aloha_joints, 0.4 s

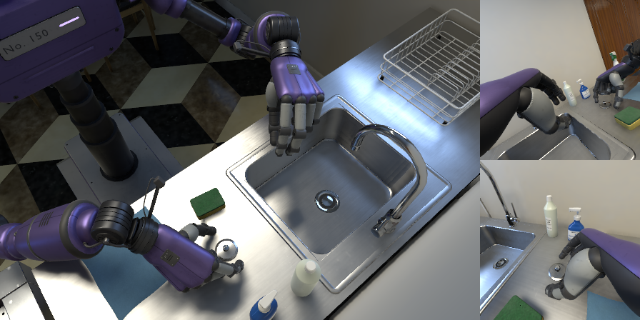R joints 64 14 -51 85 43 -64 64, 924 73 196, -1 59 -81, 100 2 0, 69, tips 26 15 218, 26 142 220, 11 78 123, -17 70 108, -38 69 97. L joints 35 40 -2 115 64 -63 9, 825 360 357, 42 -46 -78, -78 26 -57, 55, tips 26 -41 218, 42 -123 220, 11 -123 219, -17 -71 115, -37 -69 104. Torso joints 399. Camera 1231 -73 1232, -42 30 -85, 62 79 -3
[0.609, 0.700, -0.030, 2.014, 1.119, -1.094, 0.161, 0.33, 0.026, -0.041, 0.218, 0.042, -0.123, 0.220, 0.011, -0.123, 0.219, -0.017, -0.071, 0.115, -0.037, -0.069, 0.104, 1.114, 0.250, -0.888, 1.481, 0.749, -1.125, 1.114, 0.41, 0.026, 0.015, 0.218, 0.026, 0.142, 0.220, 0.011, 0.078, 0.123, -0.017, 0.070, 0.108, -0.038, 0.069, 0.097, 0.399]

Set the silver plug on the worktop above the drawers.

[0.609, 0.700, -0.030, 2.015, 1.119, -1.094, 0.162, 0.33, 0.026, -0.041, 0.218, 0.042, -0.123, 0.220, 0.011, -0.123, 0.219, -0.017, -0.071, 0.115, -0.037, -0.069, 0.104, 1.122, 0.255, -0.881, 1.493, 0.756, -1.139, 1.115, 0.38, 0.026, 0.020, 0.218, 0.026, 0.142, 0.220, 0.011, 0.076, 0.130, -0.018, 0.071, 0.115, -0.037, 0.068, 0.104, 0.399]
